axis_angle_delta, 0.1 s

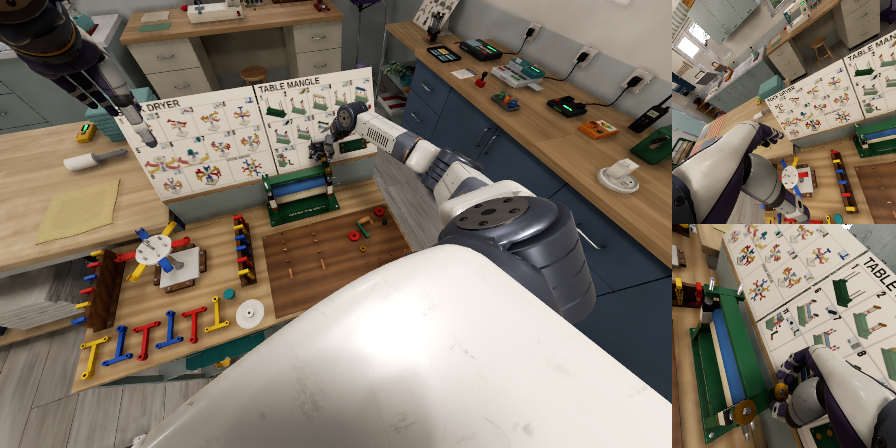R 643 -415 213, 0 0 -100, 94 34 0, 31, tips 14 23 125, 24 69 125, 7 69 125, -10 41 62, -22 40 55. L 562 -6 569, 0 0 -100, -100 0 0, 96, tips 15 12 123, 21 -106 124, 4 -106 125, -13 -107 122, -28 -104 102. Base. Head -39 57. Camera 104 -44 782, 42 -34 -84, -63 -78 0

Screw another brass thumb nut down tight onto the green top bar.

right position: 0.8 1.6 0.1; rotation: -0.92 0.28 -0.28 0.2; gripper: 2.9; thumb: 0.0 0.2 0.0; index: 0.0 0.1 0.0; middle: 0.0 -0.1 0.0; ring: 0.0 0.0 0.2; little: 0.0 0.0 0.1
left position: 0.1 0.0 0.0
base: 0.0 0.0 0.0
head: -0.1 -0.1
